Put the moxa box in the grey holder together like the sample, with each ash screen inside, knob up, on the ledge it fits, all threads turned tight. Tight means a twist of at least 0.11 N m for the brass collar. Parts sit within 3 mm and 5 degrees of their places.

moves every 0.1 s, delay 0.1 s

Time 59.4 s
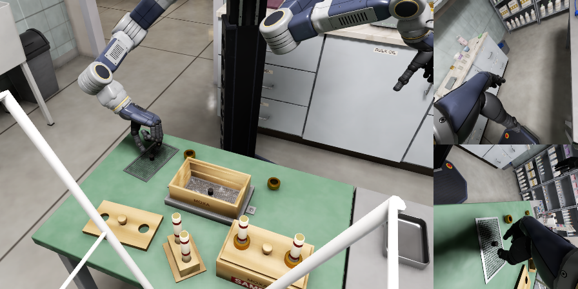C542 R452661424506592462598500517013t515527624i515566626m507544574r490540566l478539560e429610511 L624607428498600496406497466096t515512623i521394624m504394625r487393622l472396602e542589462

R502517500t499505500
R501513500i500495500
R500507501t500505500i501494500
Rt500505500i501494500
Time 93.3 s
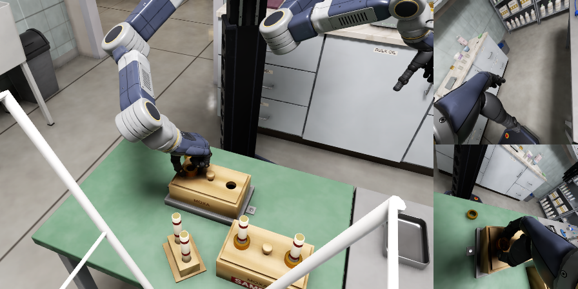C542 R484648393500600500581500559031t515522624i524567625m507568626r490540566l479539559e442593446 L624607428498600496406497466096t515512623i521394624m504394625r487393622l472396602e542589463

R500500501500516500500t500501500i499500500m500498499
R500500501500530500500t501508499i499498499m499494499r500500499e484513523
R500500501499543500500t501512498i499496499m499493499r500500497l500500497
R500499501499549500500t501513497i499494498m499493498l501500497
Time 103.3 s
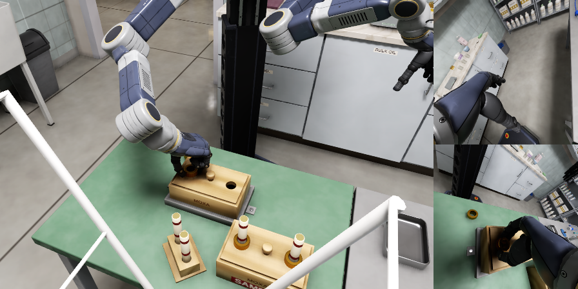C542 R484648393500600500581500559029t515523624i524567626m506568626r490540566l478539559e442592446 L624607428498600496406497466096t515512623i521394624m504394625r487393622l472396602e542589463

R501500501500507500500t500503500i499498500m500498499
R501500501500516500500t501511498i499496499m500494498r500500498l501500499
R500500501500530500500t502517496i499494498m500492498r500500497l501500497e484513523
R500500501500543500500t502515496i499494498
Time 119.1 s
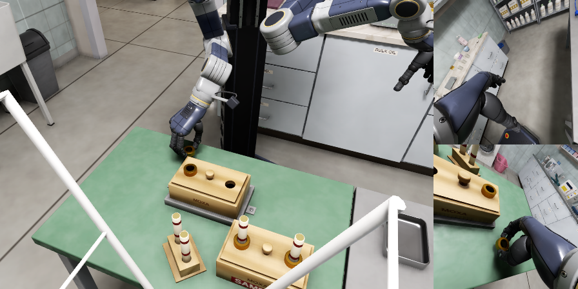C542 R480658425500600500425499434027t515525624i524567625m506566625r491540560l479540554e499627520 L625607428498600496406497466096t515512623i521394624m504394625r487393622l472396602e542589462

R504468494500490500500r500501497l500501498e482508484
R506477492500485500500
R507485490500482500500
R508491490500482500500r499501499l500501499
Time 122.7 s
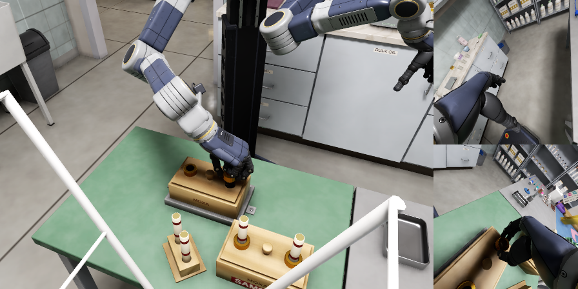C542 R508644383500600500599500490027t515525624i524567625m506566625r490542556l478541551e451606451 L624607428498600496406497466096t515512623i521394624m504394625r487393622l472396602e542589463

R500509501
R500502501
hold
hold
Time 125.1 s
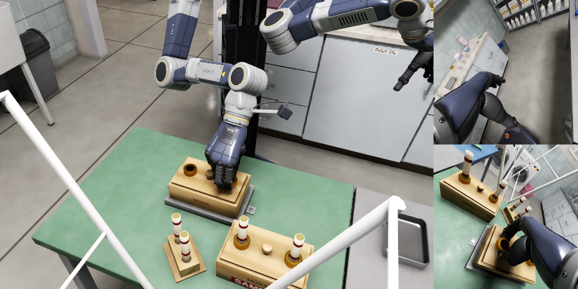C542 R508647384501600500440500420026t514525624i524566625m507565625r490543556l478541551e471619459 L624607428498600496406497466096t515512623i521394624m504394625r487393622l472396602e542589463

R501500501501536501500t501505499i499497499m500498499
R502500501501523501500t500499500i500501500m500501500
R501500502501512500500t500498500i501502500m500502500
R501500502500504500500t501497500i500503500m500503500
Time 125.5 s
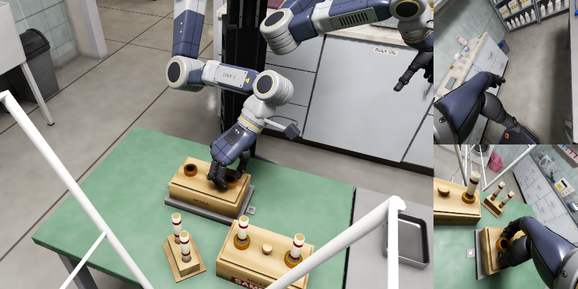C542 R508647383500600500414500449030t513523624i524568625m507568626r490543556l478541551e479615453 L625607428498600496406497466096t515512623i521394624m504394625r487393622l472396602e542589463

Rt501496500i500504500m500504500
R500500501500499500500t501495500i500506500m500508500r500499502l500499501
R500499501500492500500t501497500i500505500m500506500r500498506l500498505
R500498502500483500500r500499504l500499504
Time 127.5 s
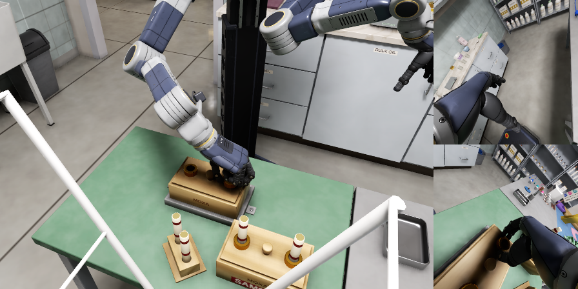C542 R508647384500600500599500489033t515523624i524571625m507570625r490540566l479539560e451607453 L624607428498600496406497466096t515512623i521394624m504394625r487393622l472396602e542589463

Ri500496500m500494500
R500499501500501500500t500499500i500496500m500500499
R500500501500507500500t500503500i499499500m499497499
R500500501501517500500t501512497i499496499m499493497r500500498l500501498
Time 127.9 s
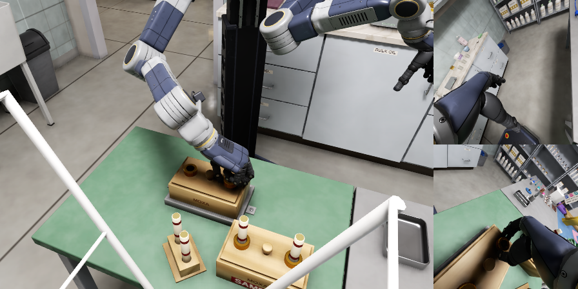C542 R509647383501600500599499486030t515523625i524567625m507568626r490540566l479539560e451607453 L624607428498600496406497466096t515512623i521394624m504394625r487393622l472396602e542589463

R500500502501531501500t502519495i499494498m499490497r500500497l501500497
R500500502500543501500t502515496i499495498m500492497l501501497e498520528
R500500502499548500500t502515496i499493498m500490497r500500497l501501497
R500499501500549500500t502516496i499492498m500489497r500500497
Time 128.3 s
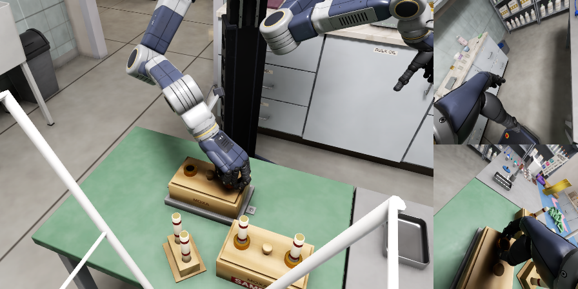C542 R508647384500600500575500434027t515526624i524567625m506568626r490540563l479540556e451616464 L624607428498600496406497466096t515512623i521394624m504394625r487393622l472396602e542589463

R501499501500550500500t502518495i499491498m500488496l500500498
R501499501500550501500t501519495r500500497l500500498
R500499501500550501500l500500498
R500499501500550501500r500501497l500501498e522501488
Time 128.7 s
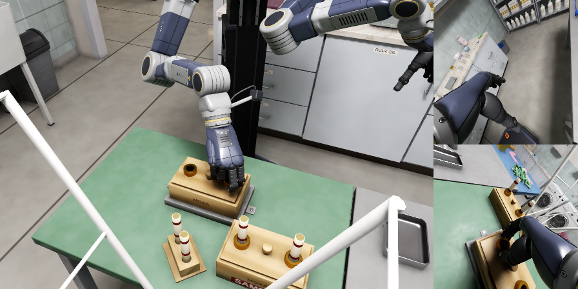C542 R508647384500600501510501401026t515526624i524566625m507567626r491540559l479540554e460622469 L624607428498600496406497466096t515512623i521394624m504394625r487393622l472396602e542589463

R500499501500549501500
R500499501500549501500
R500499501500550500500r499501499l500501499
R500499501500548500500t501515496i499494498m499491497e529485470
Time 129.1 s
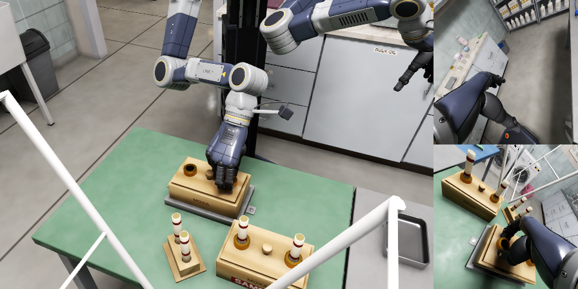C542 R508647384501600500440501420026t515526624i524566625m507567626r490541557l479541552e471619459 L625607428498600496406497466096t515512623i521394624m504394625r487393622l472396602e542589463

R500499501500536501500t500505499i500498499m500497499r500500499
R500499501500523501500t500499500i500501500m500501500r501499501l500499501
R500499502500512500500t500498500i500502500m500502500
Rt501497500i500504500m500503500
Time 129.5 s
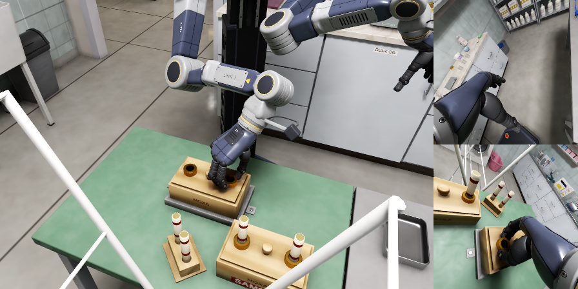C542 R508647384500600500414500449030t514524624i524568625m507569626r491541558l478541552e479615453 L625607428498600496406497466096t515512623i521394624m504394625r487393622l472396602e542589463

Rt501496500i500504500m500504500
Rt500495500i499506500m500506499r499500503l500500502
R500499500500499500500r499500504l500500503
R500499500500493500500t500498500m500502499r499499504l500499503
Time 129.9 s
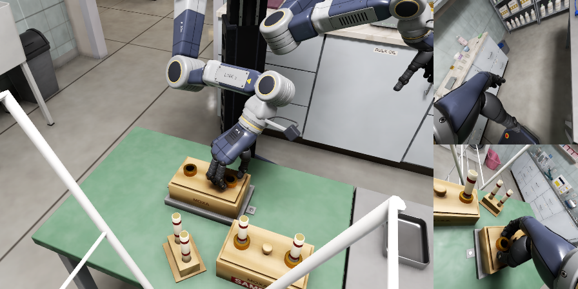C542 R508647384500600500414500450039t515520624i524573625m507574625r491540559l478540554e479615452 L624607428498600496406497466096t515512623i521394624m504394625r487393622l472396602e542589463

R500500501500484500500r500500502l500500502
R500500501500470500500r500500502l500500502
R500500501500458500500r500500502e471512523
R500500502500452499500r500500502l500500502
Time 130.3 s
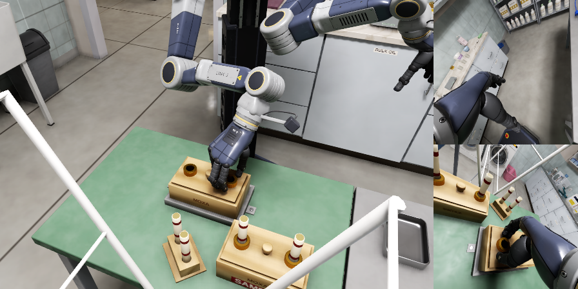C542 R509648383500600501442500418042t515518624i523575625m507575625r490540563l478540557e471619459 L625607428498600496406497466096t515512623i521394624m504394625r487393622l472396602e542589463

R500499502500451499500r500500502
R500499501499451500500r500500502l501500501e475505522
R500499501499451500500l501499502
R500499501500450499500l501499501
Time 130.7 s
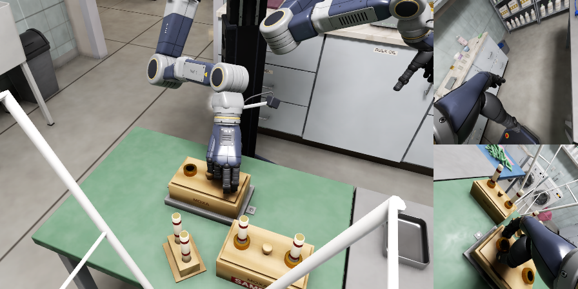C542 R508648384499600500512501401042t515518624i523575625m507575625r490540566l479540559e460621468 L624607428498600496406497466096t515512623i521394624m504394625r487393622l472396602e542589463

R500499501500450499500
R500499500500451499500
R500499500500451499500
R500499501500451499500
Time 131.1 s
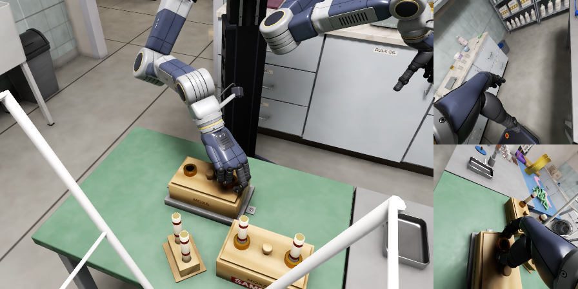C542 R508648384499600500576501435042t515518624i523575625m507575625r490540566l479539559e451615464 L624607428498600496406497466096t515512623i521394624m504394625r487393622l472396602e542589463

R500499501500452499500t500503500i500498500m500498500
R501498501500462499500t500505500i500496500m500496500
R501498501500475499500e502482478
R501499501500487500500t500504500i500496500m500496500
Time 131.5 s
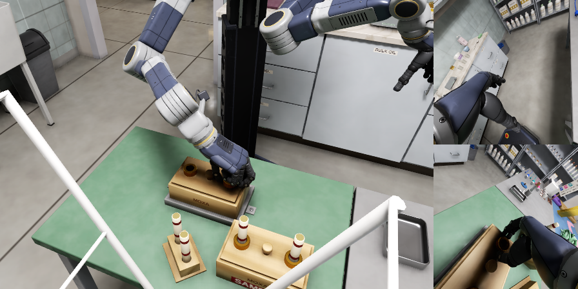C542 R508648384500600500599500486035t515522624i523572625m507572625r490540566l479539559e450606453 L624607428498600496406497466096t515512623i521394624m504394625r487393622l472396602e542589463

Rt500504500i500496500m500496500
Rt500504500m500496500
R500499501500501500500t500499500i500496500m500496500
R500499501500507500500i500501500m500496500
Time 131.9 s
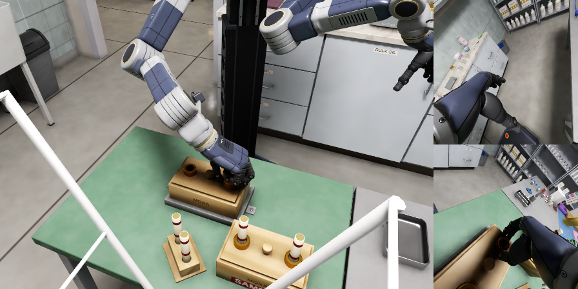C542 R508647384500600500599500490030t515524625i524569625m507568625r490540566l479539559e450605452 L624607428498600496406497466096t515512623i521394624m504394625r487393622l472396602e542589463

R500500501500516500500t500507499i500498500m500498500
R500500502500530500500t501515497i499495499m499495498r500500498l500500498
R500500502500542500500t502519495i499492498m499494497r500500497
R501499502500548500500t503519495i499492498m499492497l501500497
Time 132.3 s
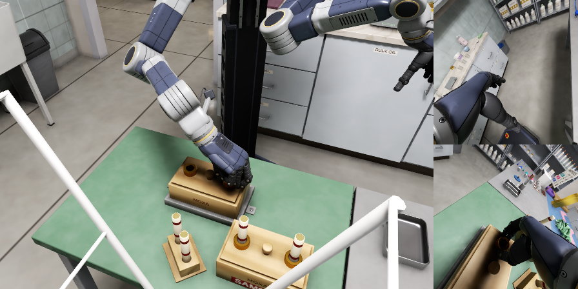C542 R508648384500600500587500450027t514526624i524568625m506567625r490540564l479539558e449612461 L624607428498600496406497466096t515512623i521394624m504394625r487393622l472396602e542589463

R502499501500549500500i499491498m500491497r500500497
R502499501500549500500r500500497l501501498
R502499501500550500500t503518495l500500498e520513507
R502499501500550501500r500500497l500500498
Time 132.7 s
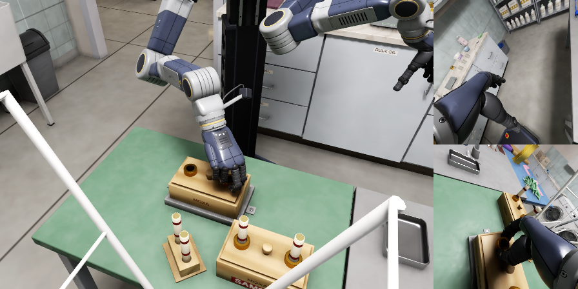C542 R508648384501600501539500408026t514526624i524568625m506567625r490540561l479540555e454619468 L624607428498600496406497466096t515512623i521394624m504394625r487393622l472396602e542589463

R501499501500550501500l500500498
R501499501500550501500
R501499501500549501500r500501498l500501498e526492473
R501499501500549501500
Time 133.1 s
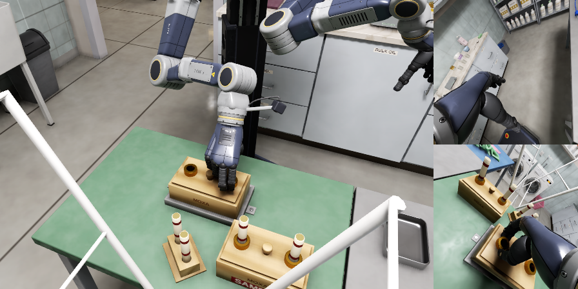C542 R508648384501600500458501409026t514526624i524568625m506567625r490540559l479540553e467620462 L624607428498600496406497466096t515512623i521394624m504394625r487393622l472396602e542589463

R501498501500548501500t502515496i499493498m500493497
R501498501500538501500t501506499i500497499m500497499r500500501l500500501
R501499501500526501500t500499500i500501500m500501500r500499501
R500499502501513501500t500498500i500502500m500502500l500499501
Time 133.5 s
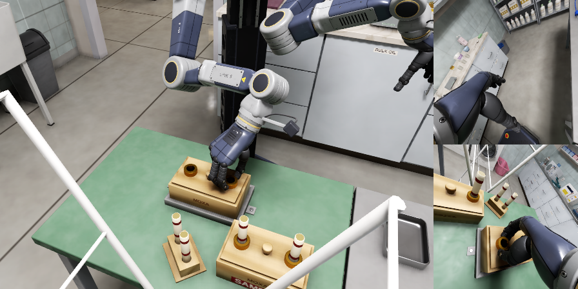C542 R509648384500600499416500446028t514525624i524569625m507568625r491540559l478540553e478616453 L625607428498600496406497466096t515512623i521394624m504394625r487393622l472396602e542589463

Rt500497500i500503500m500503500
R500499501500501500500t500496500i500504500m500504500
R500499501500499500500t501495500i500505500m500505500r500500503l500500502
R500499501500493500500
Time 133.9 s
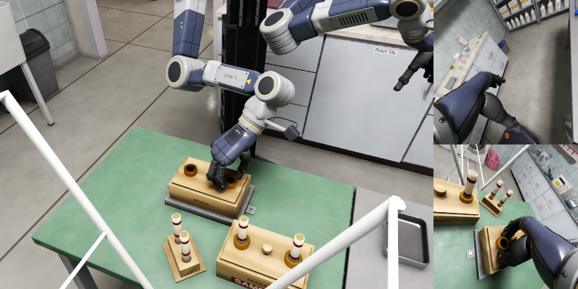C542 R508648384500600500414500450035t514522624i524572625m507571625r491539559l478540553e479615453 L624607428498600496406497466096t515512623i521394624m504394625r487393622l472396602e542589463

R500500501500484500500i500502500l500501504e487503505
R500500501500470500500m500501500r500500502l500500503
R500500501500458500500r500500502
R500499502500452500500r500500502l500500502
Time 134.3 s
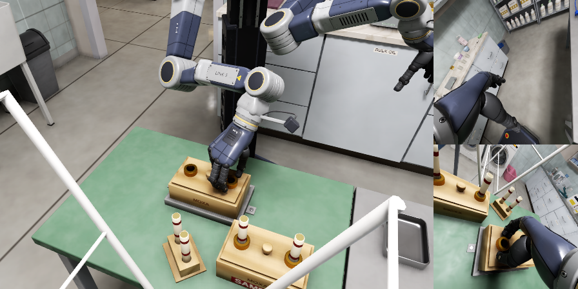C542 R509648383500600500442500418041t515519624i524575625m507574625r491539563l478540557e470619459 L625607428498600496406497466096t515512623i521394624m504394625r487393622l472396602e542589463

R500499502500451500500r500500502e472509525
R500499501500451499500r499501503l501499502
R500500501500451499500
R500499501499451499500r500501501e475493506
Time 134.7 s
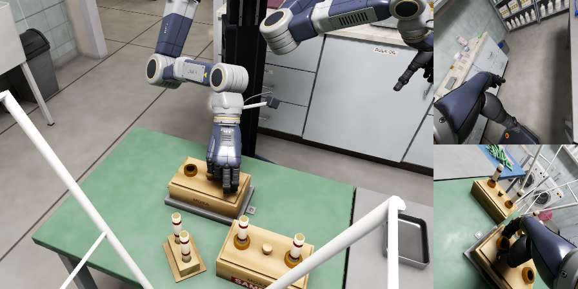C542 R508648384500600501503501400041t515519624i524575625m507574625r490540565l478539559e461621467 L624607428498600496406497466096t515512623i521394624m504394625r487393622l472396602e542589462

R500499501499451499500
R499499500500451500500
R500499500500450500500
R500499500500450499500
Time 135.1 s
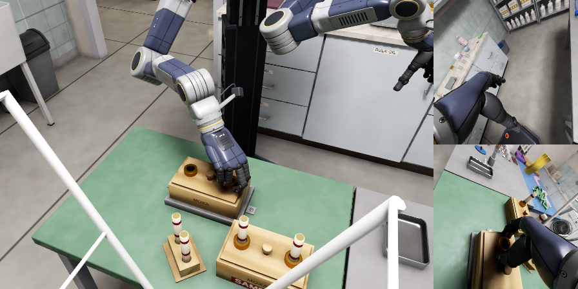C542 R508648384499600500576501435041t515519624i524575625m507574625r490540566l479539560e449614463 L624607428498600496406497466096t515512623i521394624m504394625r487393622l472396602e542589463

R500499501501452499500t500503500i500497500m500497500
R501498501501462499500t500505500i500495500m500495500
R502497501500475499500i500495500
R501498501500487499500t500504500i500495500m500495500
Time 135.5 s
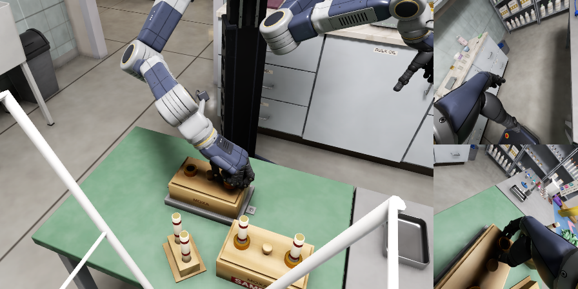C542 R508648384500600500599500486033t515523624i524571625m507571625r490540566l479539560e449606453 L624607428498600496406497466096t515512623i521394624m504394625r487393622l472396602e542589463

Rt500504500i500495500m500495500
Rt500504500i500495500m499500500
R500500502500501501500t500499500i500495500m500501500
R500500502500507501500t500506498i499497499m500496498l500500499
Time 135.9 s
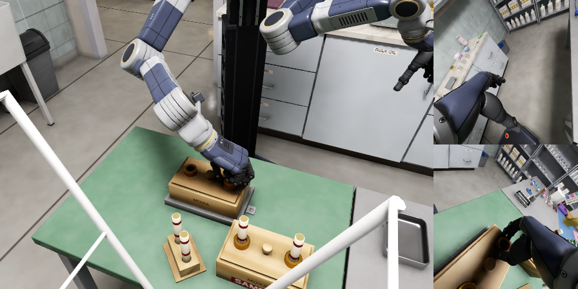C542 R508648384500600500599500490029t515524625i524567626m506570626r490540566l479539560e450605452 L624607428498600496406497466096t515512623i521394624m504394625r487393622l472396602e542589463

R500500501500516500500t501513496i499494498m500491497r500500497l500500497
R500500501500530500500t501515497l501500497
R500500501500542500500i499494498r500500497e496519527
R500500501500548500500t501514497i499493498r500500497l501501497
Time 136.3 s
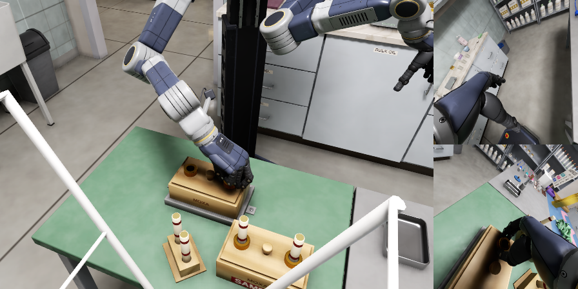C542 R509648384500600500591500458027t515526624i524567625m506569625r490540563l479539557e449610457 L624607428498600496406497466096t515512623i521394624m504394625r487393622l472396602e542589463

R500499501500550500500t502515496i499492498m499491497
R500499501500550500500t502517495i498491498m499490497r500500497
R500500501500549501500t502518495r500500497l500500498
R500499501500549501500l500500498
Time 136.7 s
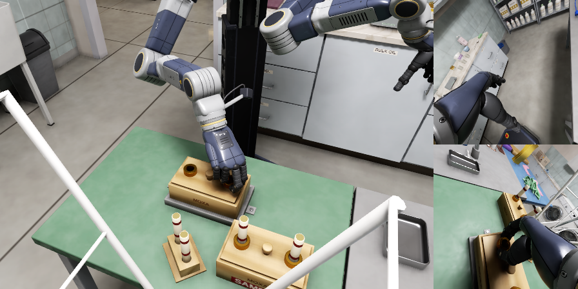C542 R509648384501600501530500405026t516527624i524567625m506569625r491540560l479540554e455620468 L624607428498600496406497466096t515512623i521394624m504394625r487393622l472396602e542589463

R499499501500550501500i499490497r499501497l500500498
R499499501500550501500e524497480
R499499500500550501500
R499499500500550501500t500518495r500501499l500501499
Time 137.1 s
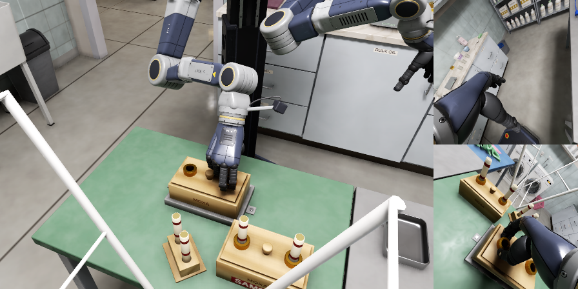C542 R509648384500600501466501406026t516527624i524566625m506568625r490541557l479540552e463621464 L625607428498600496406497466096t515512623i521394624m504394625r487393622l472396602e542589463

R499499501500548500500t500515496i499493498m500492498
R499499501499538500500t500506498i500497499m500497499e525486477
R499499501500525501500t500499500i500501500m500501500r500499500l500499501
R500499502500512501500t500498500i500502500m500502500
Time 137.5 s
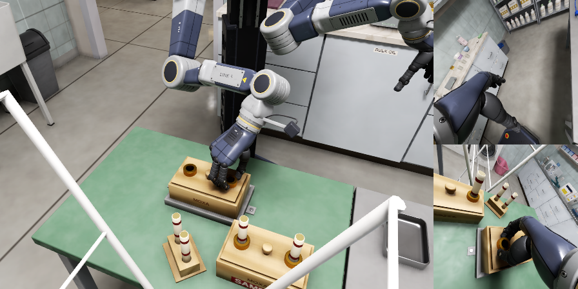C542 R509648383500600500415500447028t516525624i524567625m506568625r490541557l478541552e477615452 L625607428498600496406497466096t515512623i521394624m504394625r487393622l472396602e542589463

R500499502500504500500t500498500i500504500m500504500
Rt500497500i500504500m500504500
Rt500495500i500506500m500504500r500500503l501500502
R500500501500499500500m500503500r500499504
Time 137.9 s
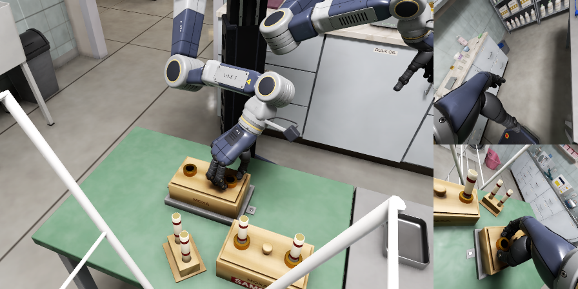C542 R508648384500600500414500450036t516522624i524572625m506573625r490540558l478540553e478614452 L624607428498600496406497466096t515512623i521394624m504394625r487393622l472396602e542589463

R500500501500493500500t500497500r500500507l501499505
R500499501500485500500t499499500
R500499501500472500500l500500504
R500500501500459500500r500500502l500500502
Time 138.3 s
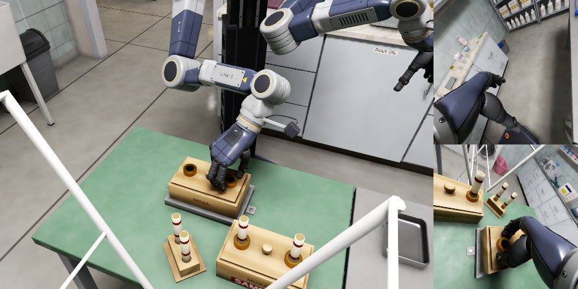C542 R509648384500600500423500436041t515519624i524575625m506575625r490540564l479539557e476616454 L625607428498600496406497466096t515512623i521394624m504394625r487393622l472396602e542589463

R500500501500453500500r500500502e468512526
R500499501500451499500l500500501
R500499501500450499500
R500499501499451499500e474500516
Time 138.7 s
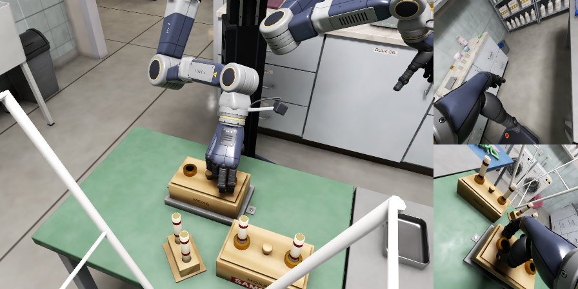C542 R508648384500600501492501400041t515519624i524575625m506575625r490540566l479539559e461621466 L624607428498600496406497466096t515512623i521394624m504394625r487393622l472396602e542589462

R501500501499451499500
R500499501500450500500
R500499501500450500500
R500499501500451499500
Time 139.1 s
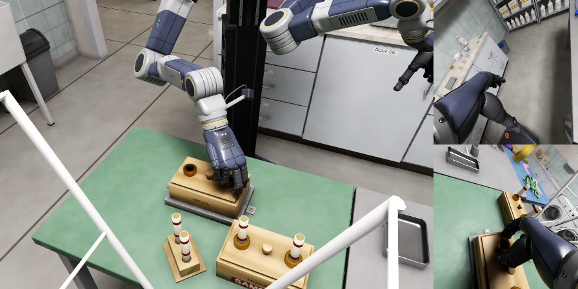C542 R508648384499600500562501422041t515519624i524575625m506575625r490540566l479539559e451617466 L624607428498600496406497466096t515512623i521394624m504394625r487393622l472396602e542589462

R500499501500451499500
R500498500501452499500t500502500i499498500m500497500
R501498500501461499500t500505500i499496500m500495500
R501498501500473499500i500496500
